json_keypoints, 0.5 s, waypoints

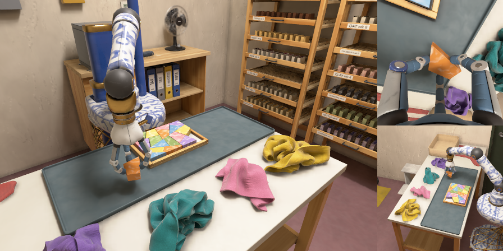R 556 -202 84, 1 0 -100, 98 -21 1, 46, tips 0 -31 146, 27 15 146, -28 15 146. Base. Camera 1124 -415 531, -70 53 -48, 60 80 -1
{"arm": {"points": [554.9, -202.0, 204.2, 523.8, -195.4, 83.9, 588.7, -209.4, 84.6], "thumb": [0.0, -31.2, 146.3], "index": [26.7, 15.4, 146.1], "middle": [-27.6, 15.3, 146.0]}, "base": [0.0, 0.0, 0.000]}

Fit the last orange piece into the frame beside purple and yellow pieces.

{"arm": {"points": [504.5, -26.1, 203.6, 479.0, -27.7, 83.5, 530.4, -25.8, 83.6], "thumb": [0.0, -25.4, 144.5], "index": [18.3, 10.6, 143.5], "middle": [-19.9, 11.7, 143.5]}, "base": [-0.1, -0.1, 0.000]}
